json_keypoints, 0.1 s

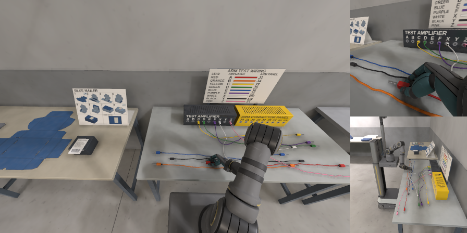R 376 -47 12, 0 71 -71, 100 0 0, 2, tips 13 29 105, 13 51 106, 6 37 58. Base. Camera 21 160 760, 71 2 -70, 3 -100 0
{"arm": {"points": [376.5, -131.8, 97.1, 365.0, -47.2, 12.1, 387.4, -47.1, 12.0], "thumb": [12.7, 28.7, 104.5], "index": [13.4, 50.8, 105.6], "middle": [5.7, 36.6, 58.4]}, "base": [0.0, 0.0, 0.000]}

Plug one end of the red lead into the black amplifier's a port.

{"arm": {"points": [376.3, -131.9, 97.3, 366.0, -47.3, 12.2, 386.0, -47.3, 12.2], "thumb": [12.7, 32.8, 103.6], "index": [13.6, 46.6, 104.5], "middle": [5.7, 36.6, 57.1]}}
